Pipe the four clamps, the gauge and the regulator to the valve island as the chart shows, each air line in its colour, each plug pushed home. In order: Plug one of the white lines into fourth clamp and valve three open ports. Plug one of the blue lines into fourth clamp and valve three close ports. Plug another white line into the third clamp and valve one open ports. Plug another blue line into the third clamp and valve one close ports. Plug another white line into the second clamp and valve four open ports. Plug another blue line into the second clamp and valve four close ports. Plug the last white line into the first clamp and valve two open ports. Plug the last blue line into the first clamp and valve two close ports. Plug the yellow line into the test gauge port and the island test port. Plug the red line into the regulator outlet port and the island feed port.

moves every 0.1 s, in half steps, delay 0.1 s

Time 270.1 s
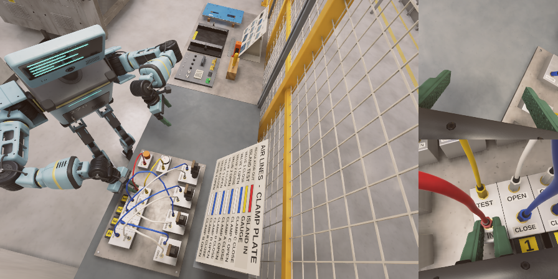C558 R442748324558581488479500402015e335702318 L475708408549587505509500400110e472668479

R500502500501500504500
hold
hold
hold
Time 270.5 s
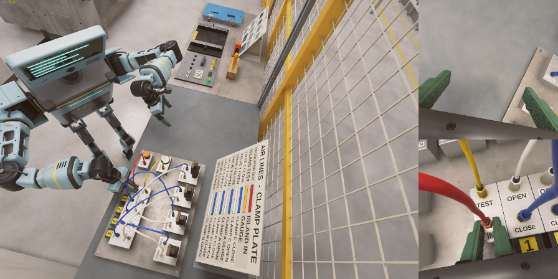C558 R442748324557582488479500402015e335702318 L475708408549587505509501400110e472668479

hold
R500502500501500502510
R499502503
R499502503501500502503
R497500503
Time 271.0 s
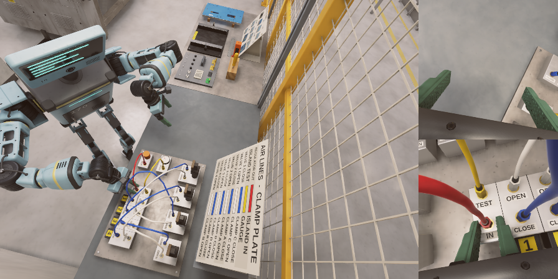C558 R442748323556582488479500402024e335702318 L475708408549587505509500400110e472668479

R491496503
R474484505
R455470506500500500504
R440462510
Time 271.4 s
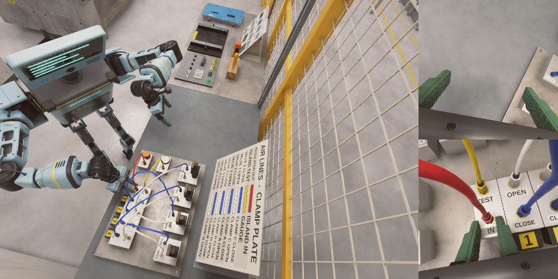C558 R439747325556582488479500402024e333702318 L475708408549587505509501400110e472668479

R428458514501500502515
R414456528502500512500e443462489
R397456545505502526529
R379452566508504546500
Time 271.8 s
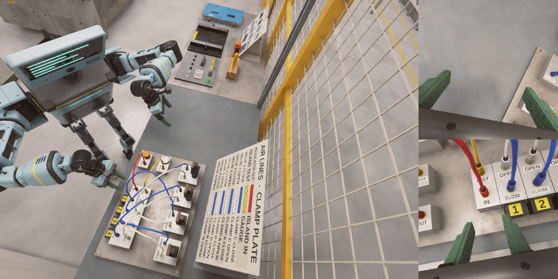C558 R427739327555583488479500402043e321696315 L475708408549587505509500400110e472668479

R366450582513504563540e503440509
R364450589516504573527e520438514
R372454586516504573525e528442517
R398464570514504561500e529462515
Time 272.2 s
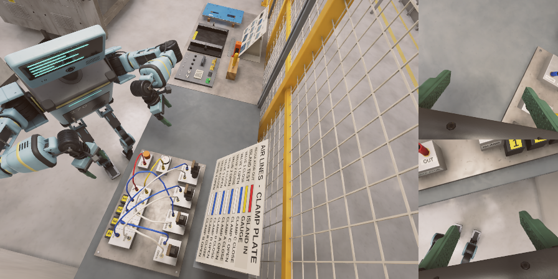C558 R397728345516599496476500403098e319685316 L475708408549587505509500400110e472668479

R429474550510502545500e523478511
R463486527505502526500
hold
R499498503501500504500
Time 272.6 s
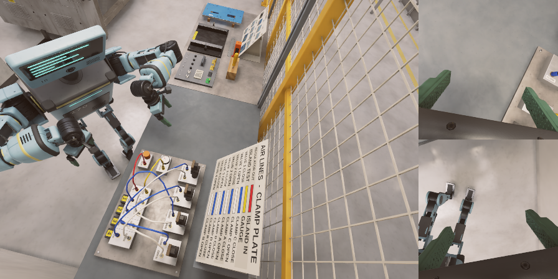C558 R381723356484599504474500403110e323679318 L475708408549587505509501400110e472668479

R500500500
hold
hold
hold
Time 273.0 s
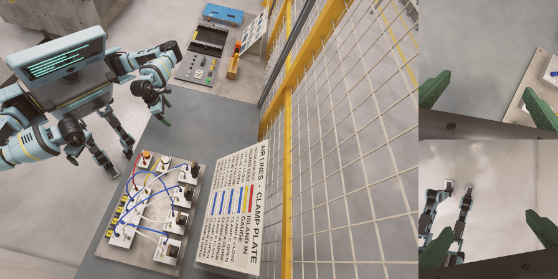C558 R381723357482598505474500403110e324679318 L475708408549587505509500400110e472668479

hold
hold
hold
hold
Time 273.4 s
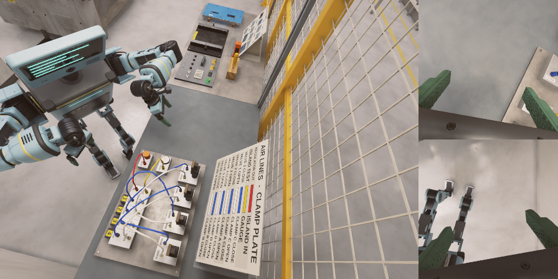C558 R381723357482598505474500403110e324679318 L475708408549587505509500400110e472668479

hold
hold
hold
hold
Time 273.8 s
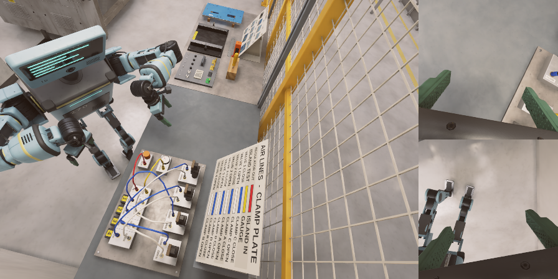C558 R381723357482598505474500403110e324679318 L475708408549587505509500400110e472668479

done
